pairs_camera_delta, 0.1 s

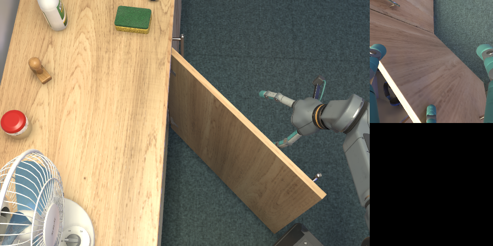R 256 -19 1165, -42 -3 91, 64 69 32, 142, tips 0 -80 147, 69 40 147, -69 40 146. Camera 1779, 0 -37 -93

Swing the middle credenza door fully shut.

position x=-41 y=+42 z=-17 rotation rx=-0.4 ry=-3.3 rz=-7.3 thumb thumb_x=+0 thumb_y=-1 thumb_z=+0 index index_x=+0 index_y=+0 index_z=+0 middle middle_x=-1 middle_y=+0 middle_z=+0
